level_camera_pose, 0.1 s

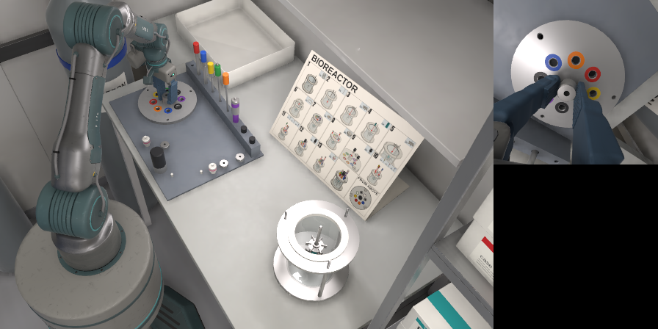R -276 1188 1183, 0 100 0, -80 1 60, 27. Base. Camera 1223, 0 80 60, 100 0 0
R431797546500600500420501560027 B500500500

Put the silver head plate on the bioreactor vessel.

R431795546501600500420501559018
